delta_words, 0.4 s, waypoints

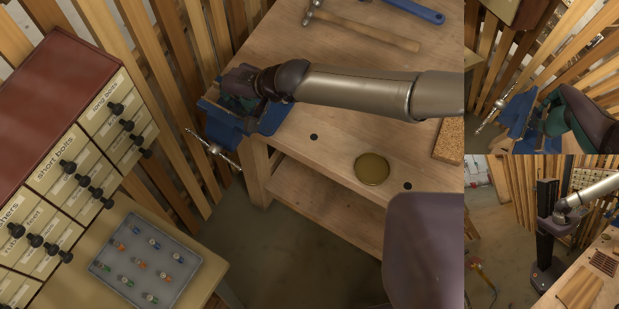R -104 956 551, -11 99 8, -82 -14 55, 7, tips 15 31 124, 16 63 126, 6 44 74, -10 40 66, -22 39 60. Camera 1098, -11 91 41, 99 12 0

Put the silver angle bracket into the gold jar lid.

R left 1 down 44 near 2 open 1t500500500i500500499m500500500r500500499l501500500
